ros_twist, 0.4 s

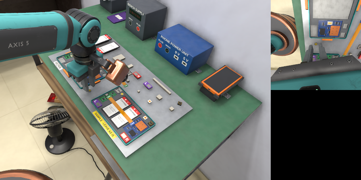R 470 290 40, 0 0 -100, 85 53 -1, 20. Camera 409 -185 561, 30 59 -75, 93 -37 8

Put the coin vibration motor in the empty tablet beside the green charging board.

twist: {linear: {x: 0.000, y: 0.000, z: -0.027}, angular: {x: 0.00, y: 0.00, z: 0.00}}
gripper: {position: 0.020}
